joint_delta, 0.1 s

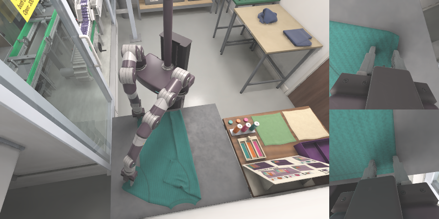R joints -37 50 38 99 -1 -6 -9, 292 -16 148, 0 0 -100, 73 -68 0, 40. L joints 4 101 -11 39 -10 25 18, 697 247 153, 42 10 -90, 24 -97 0, 40. Torso joints 853. Base. Camera 653 532 1302, -41 -33 -85, -61 79 -1

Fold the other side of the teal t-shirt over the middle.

R494502502496519503486490 L502505500495503500495490 B500500500
